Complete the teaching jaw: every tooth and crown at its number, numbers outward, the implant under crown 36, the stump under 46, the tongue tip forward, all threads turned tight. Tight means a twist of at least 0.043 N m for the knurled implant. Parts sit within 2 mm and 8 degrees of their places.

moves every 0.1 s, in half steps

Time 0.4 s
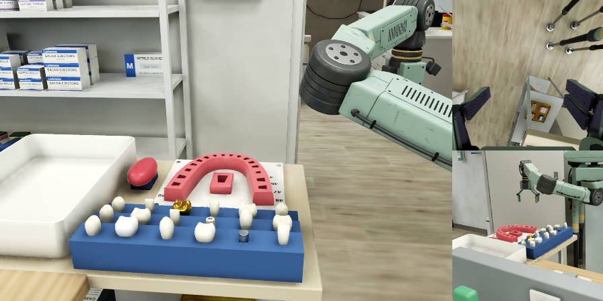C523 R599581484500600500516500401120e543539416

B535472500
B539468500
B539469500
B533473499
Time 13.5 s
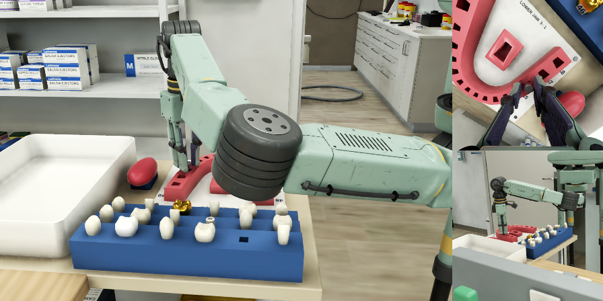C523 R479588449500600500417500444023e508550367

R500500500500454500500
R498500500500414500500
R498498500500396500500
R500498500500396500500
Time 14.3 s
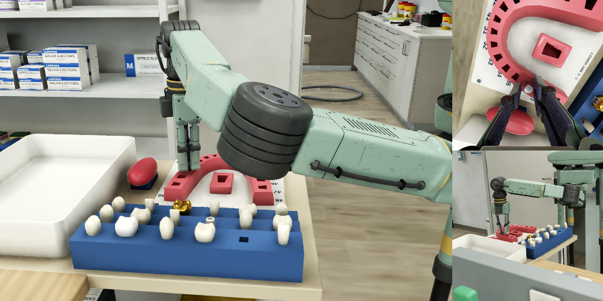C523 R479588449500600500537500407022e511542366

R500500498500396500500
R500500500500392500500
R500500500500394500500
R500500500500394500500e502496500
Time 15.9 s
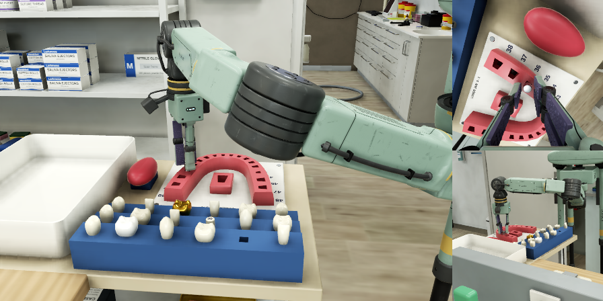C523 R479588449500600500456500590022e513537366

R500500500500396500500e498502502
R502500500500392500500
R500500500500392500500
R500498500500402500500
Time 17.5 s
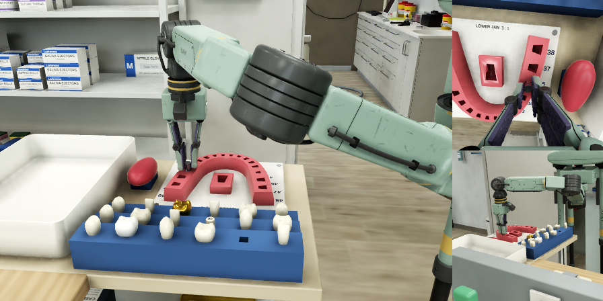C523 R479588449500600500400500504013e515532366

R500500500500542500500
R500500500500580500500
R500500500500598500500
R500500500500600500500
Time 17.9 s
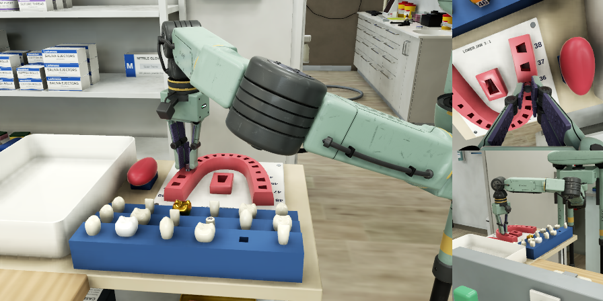C523 R479588449500600500414500552013e513536366

R500500500500600500500
R498500500500600500500
R498500500500602500500
R498500500500598500500e490528503
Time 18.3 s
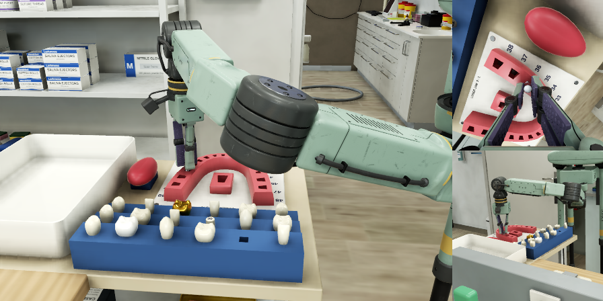C523 R479588449500600500474500597013e511541365

R498500500500600500500
R498500500500600500500
R498500502500598500500
R498500502500602500500e500496502
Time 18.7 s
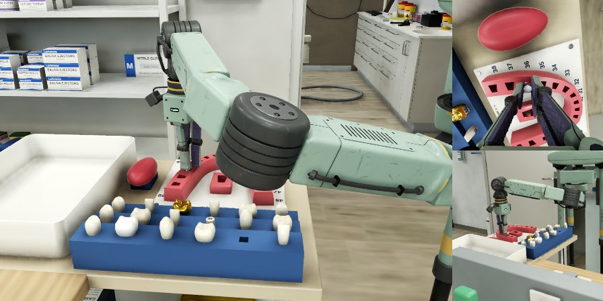C523 R479588448500600500547500588013e510547366

R498500502500600500500
R498500502500600500500
R498500502500600500500e500500502
R498500502502600500500e504488498
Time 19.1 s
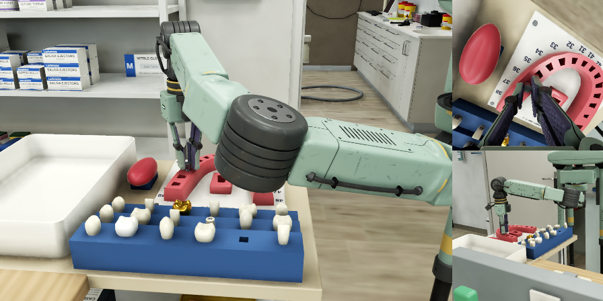C523 R479588448500600500595500532013e510546366

R500500502502600500500
R500500502500602500500
R500500504500602500500e502494500
R500500504502600500500
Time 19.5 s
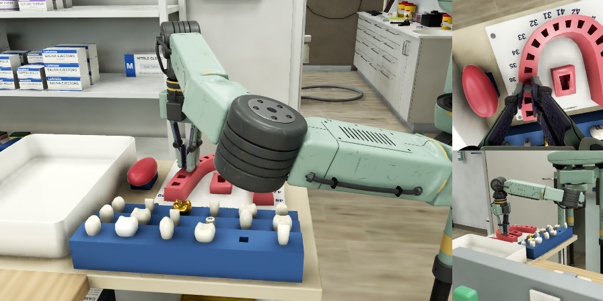C523 R479588448500600500594500466013e510546366

R500500502502600500500
R500500502500600500500e502494500
R502500502500602500500e504484500
R502500502500602500500
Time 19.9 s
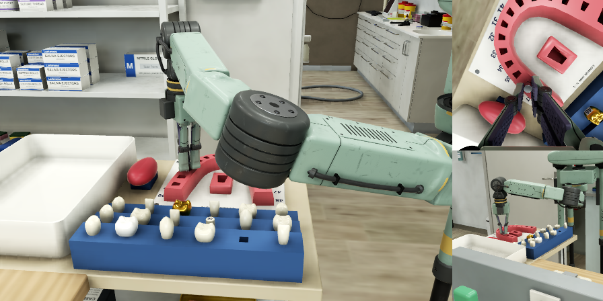C523 R478588449500600500545500411013e510545366

R502500502500600500500
R502500502500600500500e502494500
R502500502500600500500e504488498
R502500500500600500500
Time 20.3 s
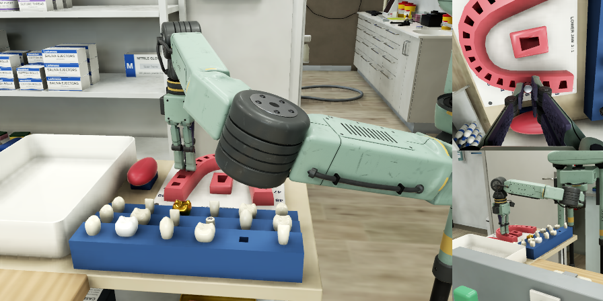C523 R479589449500600500463500407013e510546366

R502500500500602498500
R502500500500592498500
R502500500500558500500
R502500500500522500500
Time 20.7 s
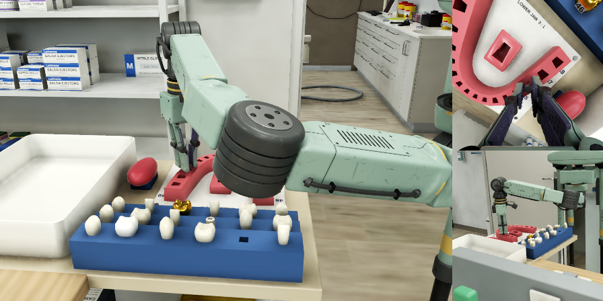C523 R479589449500600500415500447013e509549366

hold
hold
R500500500500498500510
hold
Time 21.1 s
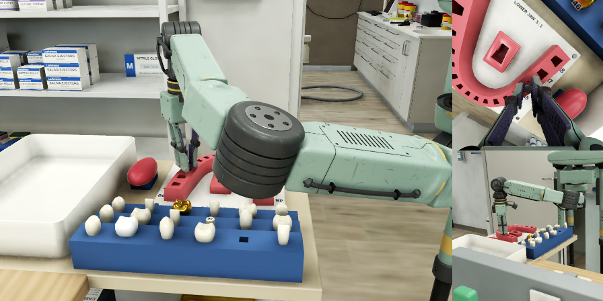C523 R479589449500600500414500449013e509549366

hold
hold
R500500500500494500500
R500500500500458500500
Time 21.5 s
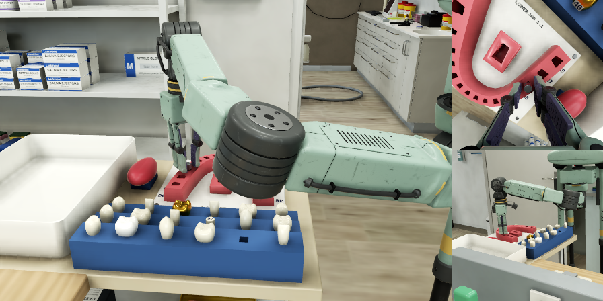C523 R479589449500600500415500447023e509549366

R500500500500420500500
R500500500500402500500
R498500500500400500500
R498498500500400500500
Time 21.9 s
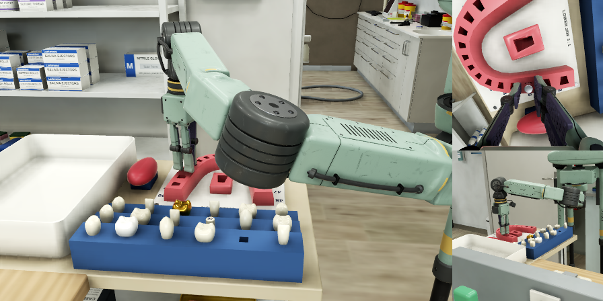C523 R479589449500600500467500406023e510545366

R500500500500400500500
R500500500500402500500
R500500498500400500500
R498498500502398500500
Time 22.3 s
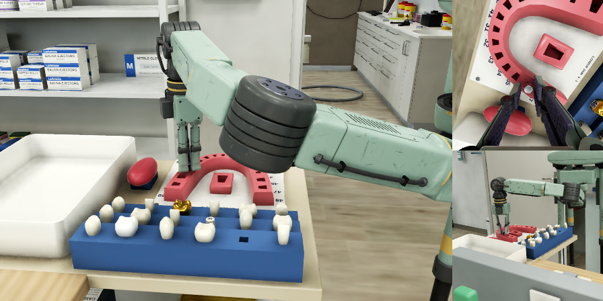C523 R479589449500600500541500409023e512540366

R500500500502400500500e512468499
R500500500500398500500e506484499
R500500500500400500500e500502500
R500500500500400500500
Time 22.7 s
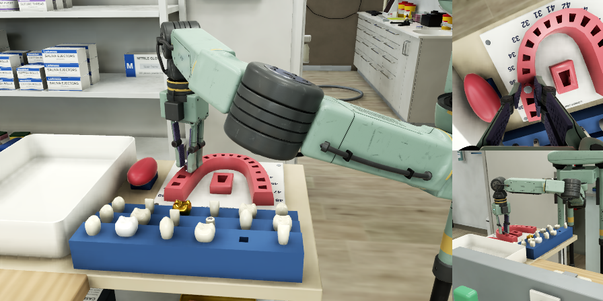C523 R479588449500600500589500454023e513537366

R500500498500400500500e502496498
R500498498500398500500e498504498
R500500500500400500500
R500500500500402500500e498504500
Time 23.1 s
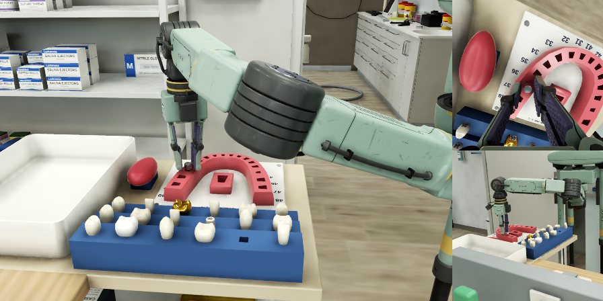C523 R478589449500600500593500536023e513536366

R502500500500398500500
R500502500500400500500e502496500
R500500500500400500500e498506500
R502500500500400500500
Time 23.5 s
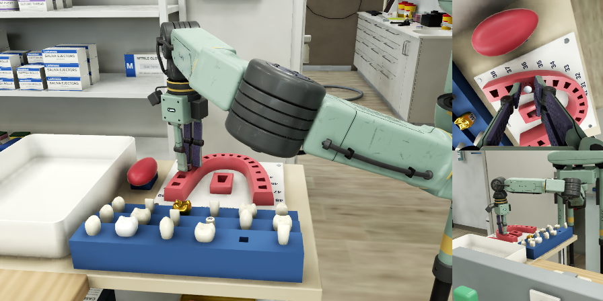C523 R479589449500600500543500590023e513536366

R500500500500398500500e500500500
R500498500500400500500e496508500
R500500500500400500500
R500500500500400500500e498504500
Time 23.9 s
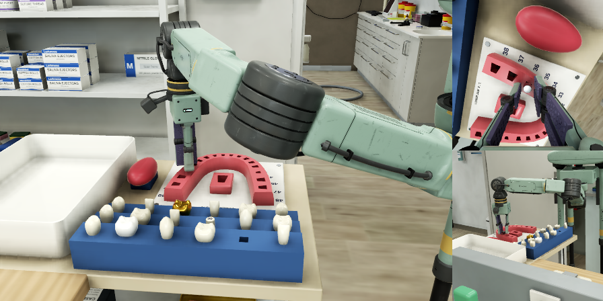C523 R479589449500600500468500595023e513536366

R502500500500400500500e498508500
R500502500500398500500e502496502
R500500500500400500500e498502502
R500498502500400500500
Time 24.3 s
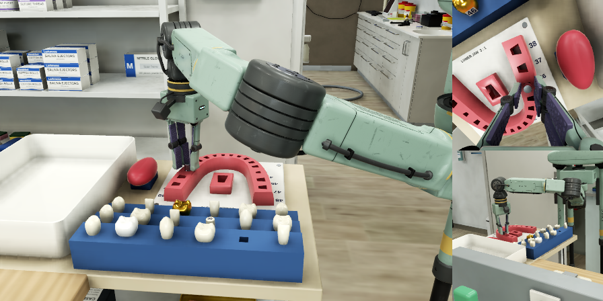C523 R479588449500600500412500547023e513537366

R500502502500406500500e504490502
R500500500500442500500
hold
hold
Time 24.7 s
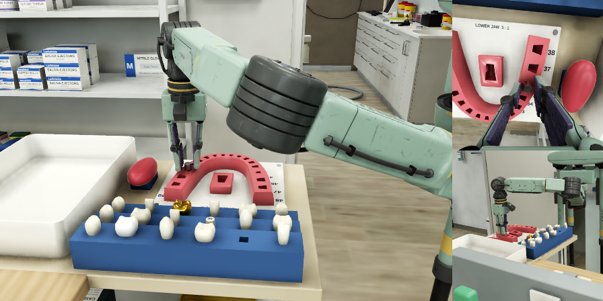C523 R479588449500600500400500503023e514535366

R500500500500500500484
hold
hold
hold
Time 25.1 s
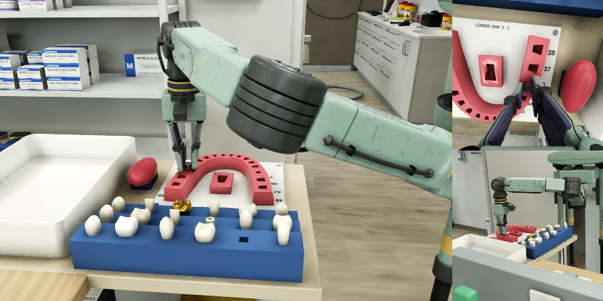C523 R479589449500600500400500503014e514535366

hold
hold
hold
hold
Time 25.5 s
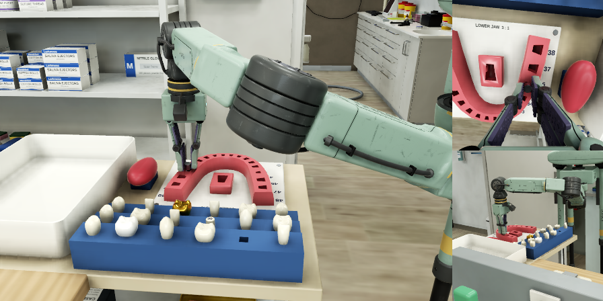C523 R479589449500600500400500503013e514535366

R500500500500508500500
R500500500500542500500
R500500500500580500500
R500500500500598500500
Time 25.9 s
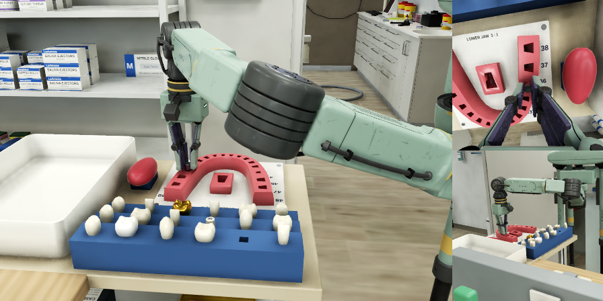C523 R479589449500600500406500535013e513537366

R500500500500598500500
R500500500500600500500
R500500500500602500500
R500500500500600500500
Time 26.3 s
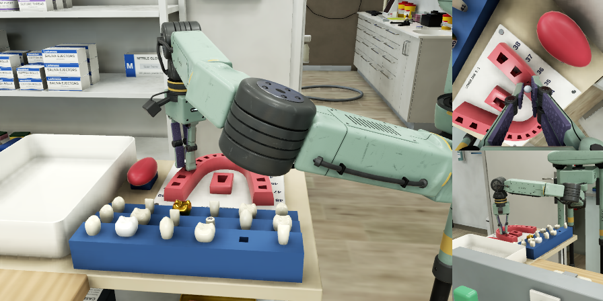C523 R479589449500600500447500585013e511542366

R500500500502598500500
R498500500502600500500e492528499
R498500500500600500500e496510504
R498500502500600500500e502494500
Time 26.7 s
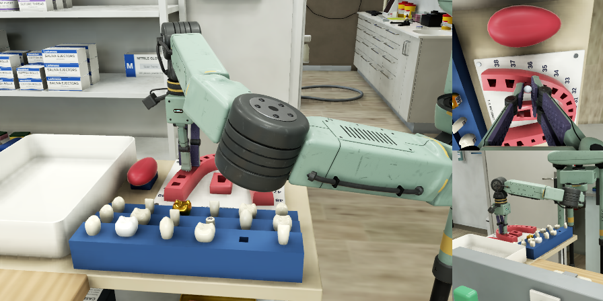C523 R479589448500600500529500596013e510546366

R500500502500600500500
R498500502500602500500
R500500502500600500500e502494498
R500500502502600500500
